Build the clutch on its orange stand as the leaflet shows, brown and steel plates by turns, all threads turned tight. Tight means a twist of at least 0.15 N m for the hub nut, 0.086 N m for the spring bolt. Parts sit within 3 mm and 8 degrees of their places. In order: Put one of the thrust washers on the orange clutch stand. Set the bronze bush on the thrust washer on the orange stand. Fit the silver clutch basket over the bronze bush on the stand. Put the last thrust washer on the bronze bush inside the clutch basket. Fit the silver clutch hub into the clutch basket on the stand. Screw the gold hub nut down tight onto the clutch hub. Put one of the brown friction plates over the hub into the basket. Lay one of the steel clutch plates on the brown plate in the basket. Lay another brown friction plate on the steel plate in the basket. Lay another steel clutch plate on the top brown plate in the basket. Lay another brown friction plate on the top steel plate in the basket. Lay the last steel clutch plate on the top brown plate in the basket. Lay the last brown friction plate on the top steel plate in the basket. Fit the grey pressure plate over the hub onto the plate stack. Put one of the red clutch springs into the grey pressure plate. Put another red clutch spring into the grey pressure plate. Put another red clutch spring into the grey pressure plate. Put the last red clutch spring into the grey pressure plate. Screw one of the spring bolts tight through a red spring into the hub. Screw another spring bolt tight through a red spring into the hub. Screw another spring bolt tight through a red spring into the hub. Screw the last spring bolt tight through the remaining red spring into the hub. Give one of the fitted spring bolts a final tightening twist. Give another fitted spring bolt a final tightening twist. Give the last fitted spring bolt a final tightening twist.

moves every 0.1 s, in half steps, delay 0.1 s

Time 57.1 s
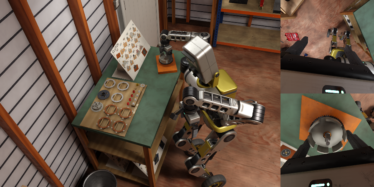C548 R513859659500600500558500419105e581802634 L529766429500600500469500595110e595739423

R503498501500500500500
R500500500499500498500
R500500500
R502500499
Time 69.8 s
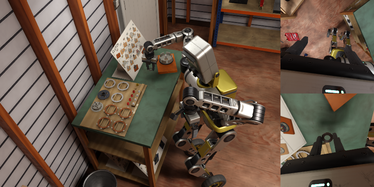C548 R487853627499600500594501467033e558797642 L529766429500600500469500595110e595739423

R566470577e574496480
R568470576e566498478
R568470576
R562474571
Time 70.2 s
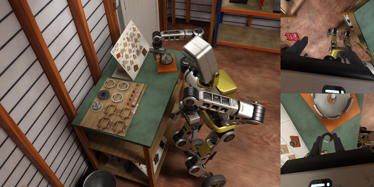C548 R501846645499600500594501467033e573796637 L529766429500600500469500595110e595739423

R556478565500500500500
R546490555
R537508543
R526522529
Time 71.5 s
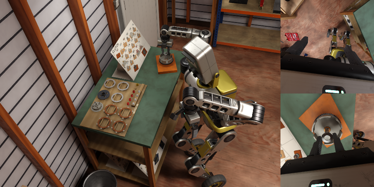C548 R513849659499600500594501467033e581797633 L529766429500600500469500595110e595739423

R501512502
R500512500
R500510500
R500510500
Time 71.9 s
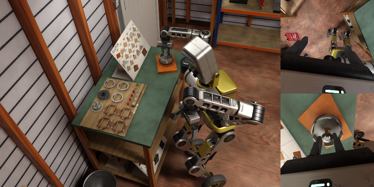C548 R514852659499600500594501467033e581798633 L529766429500600500469500595110e595739423

R500512500
R500512500
R500510500
R500510500
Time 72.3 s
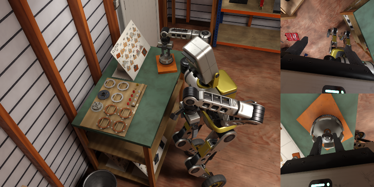C548 R514854659499600500594501467033e581799633 L529766429500600500469500595110e595739423

R500510500
R500512500
R500512500
R500512500
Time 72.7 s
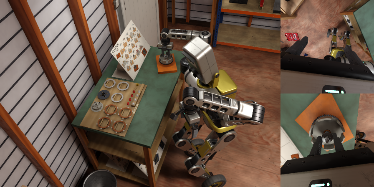C548 R513857659499600500594501467033e581799633 L529766429500600500469500595110e595739423

R500510500
R500510500
R500512500
R500512500
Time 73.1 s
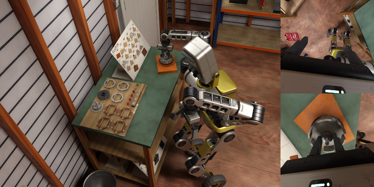C548 R514859659499600500594501467033e581800633 L529766429500600500469500595110e595739423

R500510500
R500510500
R500512500
R500512500
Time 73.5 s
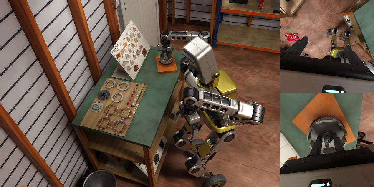C548 R513862659499600500594501467033e581800633 L529766429500600500469500595110e595739423

R500508500
hold
hold
hold
R500500500500500500510
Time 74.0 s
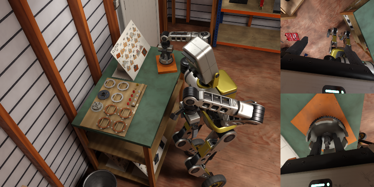C548 R513863659499600500594501467033e581801633 L529766429500600500469500595110e595739423

R500500500500500500506
hold
hold
R500484500e503500498
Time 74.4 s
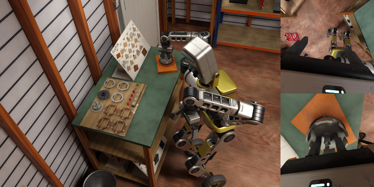C548 R513863659499600500594501467039e581801633 L529766429500600500469500595110e595739423

R500452500e502496499
R500430500500504500500
R497424499500510500500
R486432496500518500500
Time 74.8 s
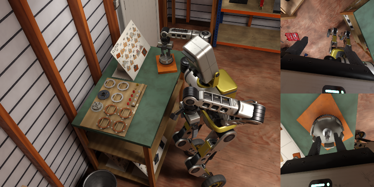C548 R513849659499600500593501463039e581798633 L529766429500600500469500595110e595738422

R469450495500528500500
R455470494499536498500
R445486493499538498500
R442496492500536500500
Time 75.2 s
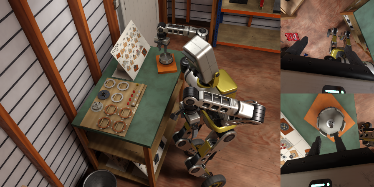C548 R504842657500600500581500441039e573794637 L529766429500600500469500595110e595739422

R439498491501536502500e451502519
R439500491500538500500e450504517
R442502492500538500500e445500516
R442502492500536500500e451498512
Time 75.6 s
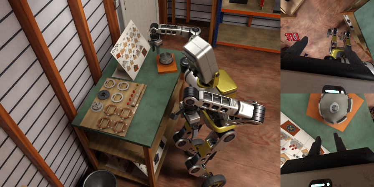C548 R491842655500600500561500421039e562794641 L529766429500600500469500595110e595739423

R444504491500536500500e450500510
R454508492500528500500e458506508
R467514496e472504504
R481512499
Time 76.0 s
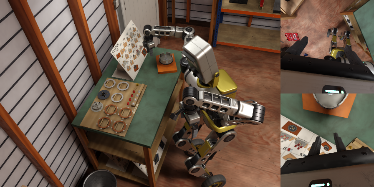C548 R481843653499600500545500411039e552794643 L529766429500600500469500595110e595738422

R493506500500500500500
hold
hold
B500500503
B500500511
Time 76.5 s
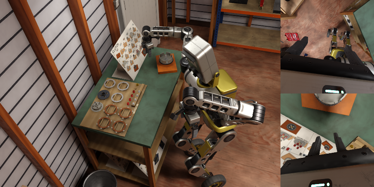C548 R480844653499600500545500411039e551795643 L529766429500600500469500595110e596739423

B500500522
R499500498 B500500534
L502500499 B500500544
R499500498 B500500553
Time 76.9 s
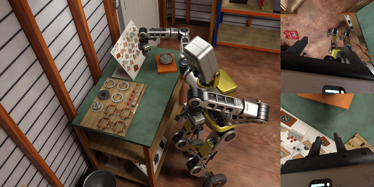C548 R469844645499600500552500415039e539795640 L536766426500600500461500592110e605739425

B500500561
R499500498 B500500568
B500500573
L502500499 B500500576
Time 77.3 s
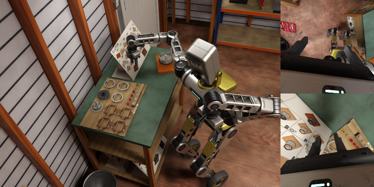C548 R447844622500600500568500426039e515795630 L556766420500600500444500583110e624739434

B500500576
B500500575
B500500573
B500500569
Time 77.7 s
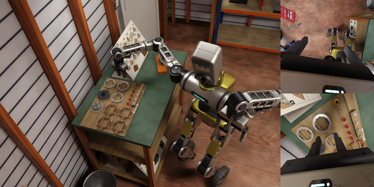C548 R426844590500600500583500444039e491795614 L579766419500600500426500567110e643739447

B500500562
L498500501 B500500554
B500500545
B500500535
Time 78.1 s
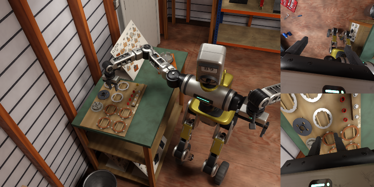C548 R416844562500600500592500460039e476794598 L598766422500600500415500553110e654739460

R499500503 B500500524
B500500513
R500500504 L497500499
R501500502
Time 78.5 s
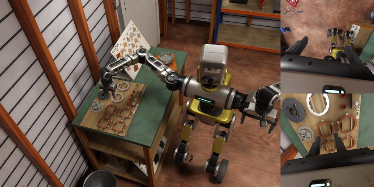C548 R414844552500600500594500466039e473794593 L604766423500600500412500547110e656739464

hold
hold
R472514504
R441528509
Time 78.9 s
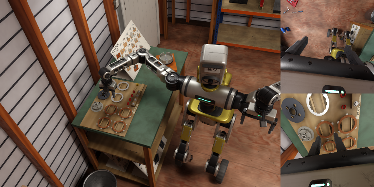C548 R413844552500600499594500466039e472795593 L603766423500600500412500547110e656739464

R419538512
R410542516
R411542515
R419540512501498502500
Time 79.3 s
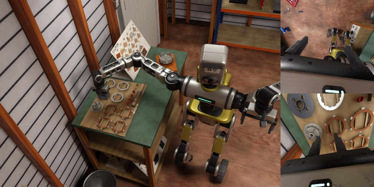C548 R395853555501600499594499466039e460796581 L603766423500600500412500547110e656739464

R434536510
R451536508
R472534504
R488528503
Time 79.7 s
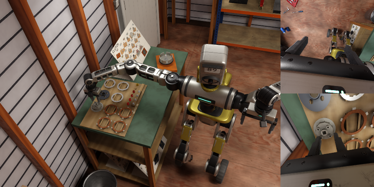C548 R382861557500600499594499467039e453799569 L603766423500600500412500547110e656739464

R497516502
hold
hold
hold
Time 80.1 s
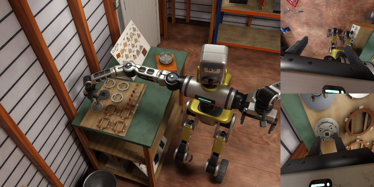C548 R382864557500600500594500467039e452799569 L603766423500600500412500547110e656739464

R498516501500500500493
R498532501500498500500
R500534500
R500524500
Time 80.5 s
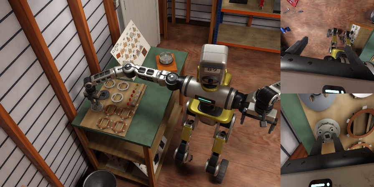C548 R382870557500600500595500468032e452800567 L603766423500600500412500547110e656739464

R500512500
hold
hold
hold
R500500500500500500468
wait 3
